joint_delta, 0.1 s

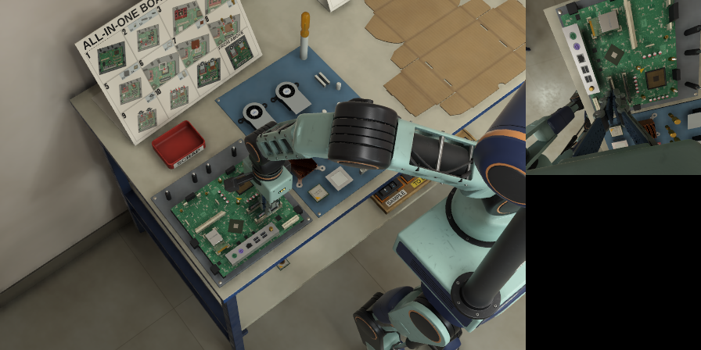R joints -66 47 -33 115 48 33 88, 371 271 64, 0 0 -100, 100 1 0, 2. Torso joints 430. Base. Camera -184 678 1521, 38 -27 -88, -61 -80 -2

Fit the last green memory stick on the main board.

R503504504499503497498498 B500500500
